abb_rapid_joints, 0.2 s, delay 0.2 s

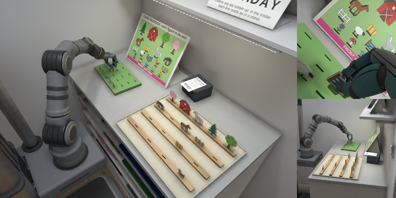R joints -46 24 4 90 -48 49 78, 467 333 81, 9 -3 -100, 99 -4 9, 0, tips 13 34 104, 18 45 105, 4 45 105. Torso joints 455. Base. Camera 37 -617 769, 43 59 -68, 80 -59 -1
MoveAbsJ [-45.6,23.7,4.3,90.0,-48.2,48.7,78.3], vmax, fine, tool0;
g_MoveTo 0.0;
Set_thumb [12.8,34.3,104.4];
Set_index [18.0,45.2,104.7];
Set_middle [3.9,44.9,105.4];
Set_torso [454.9];
Set_base [0.0,0.0,0.0];

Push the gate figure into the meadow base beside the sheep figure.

MoveAbsJ [-46.7,25.6,3.5,91.0,-50.1,47.4,82.0], vmax, fine, tool0;
g_MoveTo 0.1;
Set_thumb [14.8,47.3,99.4];
Set_index [17.2,37.7,101.5];
Set_middle [3.9,40.2,103.0];
Set_base [0.2,-0.1,0.0];
